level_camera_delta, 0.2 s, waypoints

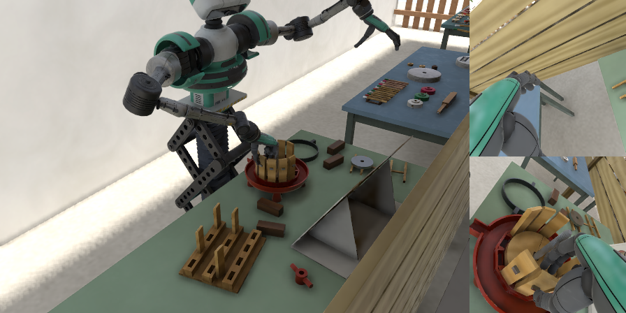R 78 785 1275, 3 100 3, 79 -4 62, 30, tips 15 24 124, 23 69 126, 7 69 125, -10 41 61, -22 40 55. L 558 502 1642, -1 100 0, -95 -1 31, 96, tips 15 32 111, 21 -125 111, 4 -125 113, -12 -126 108, -30 -122 88. Base. Camera 1695, -2 52 86, 100 3 0

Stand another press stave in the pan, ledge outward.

R500500500500500500499t500500500i500500500m500500500r500499505l500499504 L500500501500500501500t500500500i500500500m500500499r500499500l500500500 B501500500
